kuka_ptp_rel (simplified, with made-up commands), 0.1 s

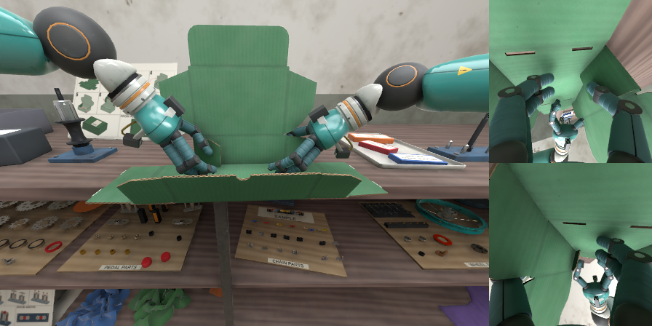R joints 64 58 -54 95 -79 41 36, 551 -78 36, 25 74 -62, -96 14 -22, 78, tips 0 -48 146, 12 47 146, -12 47 147. L joints 72 62 -61 110 -105 50 66, 515 81 43, 31 -53 -79, 95 13 29, 49, tips 0 33 145, 12 -33 146, -12 -33 147. Torso joints 456. Base. Head 0 25. Camera 198 0 183, 91 0 -42, 0 -100 0

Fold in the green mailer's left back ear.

R: GRIP(76.7)
R: SET_thumb({thumb_x 0.0, thumb_y -0.9, thumb_z -0.4})
L: PTP_REL {A1 -0.31, A2 0.29, A3 0.09, A4 0.44, A5 -0.71, A6 -0.19, A7 0.42}
L: GRIP(49.1)
